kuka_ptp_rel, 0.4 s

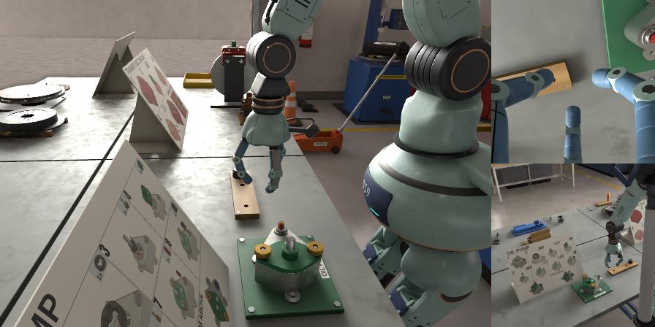R joints -10 18 130 -3 25 -37, 346 63 114, 0 0 -100, 66 75 0, 46, tips 0 -31 147, 27 16 147, -27 16 147. Torso joints 292. Base. Camera 416 678 456, -5 -89 -45, -100 4 2

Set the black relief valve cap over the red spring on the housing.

PTP_REL {A1 15.22, A2 3.21, A3 -4.07, A4 4.38, A5 0.33, A6 -30.95}
GRIP(46.6)
